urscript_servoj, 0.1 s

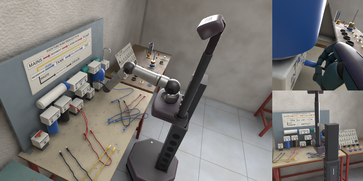R joints 2 85 -2 62 89 -54 -8, 696 -205 47, 45 -34 -83, -9 -94 34, 0, tips 17 42 104, 19 56 107, 7 44 64, -10 41 57, -22 41 52. Torso joints 778. Base. Camera 40 1081 1161, 20 -76 -62, -92 -36 14
servoj([0.0326, 1.4796, -0.0393, 1.0783, 1.5599, -0.9366, -0.1393])
rq_move(255)
set_thumb([0.017, 0.042, 0.104])
set_index([0.019, 0.056, 0.107])
set_middle([0.007, 0.044, 0.064])
set_ring([-0.010, 0.041, 0.057])
set_little([-0.022, 0.041, 0.052])
set_torso([0.778])
set_base([0.000, 0.000, 0.0000])

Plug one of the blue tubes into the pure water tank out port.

servoj([0.0338, 1.4917, -0.0270, 1.0238, 1.5747, -0.9445, -0.1843])
set_thumb([0.023, 0.069, 0.080])
set_index([0.027, 0.024, 0.080])
set_middle([0.007, 0.044, 0.063])
set_ring([-0.010, 0.042, 0.056])
set_little([-0.022, 0.042, 0.051])
set_base([0.000, 0.000, 0.0003])
